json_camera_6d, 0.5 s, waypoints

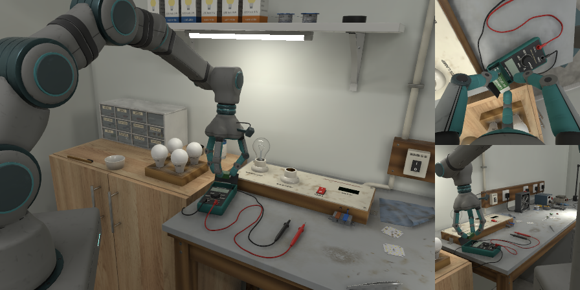R 16 81 1038, -6 98 20, -98 -1 -21, 43, tips 0 -34 179, 22 13 175, -30 18 179. Camera 498, 2 -95 -32
{"arm": {"position": [0.016, 0.081, 1.038], "rotation": [0.206, 0.204, -0.957, -0.977, -0.015, -0.214], "gripper": 0.043, "thumb": [0.000, -0.034, 0.179], "index": [0.022, 0.013, 0.175], "middle": [-0.030, 0.018, 0.179]}}

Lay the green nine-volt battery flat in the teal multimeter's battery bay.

{"arm": {"position": [0.015, 0.107, 1.047], "rotation": [0.206, 0.204, -0.957, -0.977, -0.015, -0.214], "gripper": 0.028, "thumb": [0.000, -0.028, 0.176], "index": [0.022, 0.012, 0.175], "middle": [-0.025, 0.010, 0.176]}}
